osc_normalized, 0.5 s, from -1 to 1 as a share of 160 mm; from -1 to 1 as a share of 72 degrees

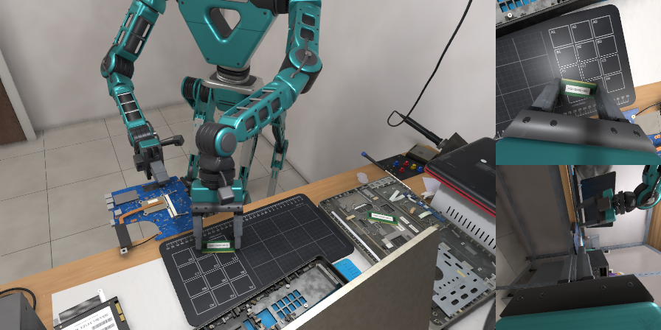R 546 20 757, 69 73 -3, 1 4 100, 4. L 680 220 770, 34 14 -93, 37 -93 0, 67. Camera 1094 399 1319, -75 -23 -62, -31 95 4

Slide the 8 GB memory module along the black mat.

[0.000, 0.000, 0.000, 0.000, 0.000, 0.000, 0.99, -0.182, 0.140, 0.041, 0.003, -0.001, -0.125, -0.18]
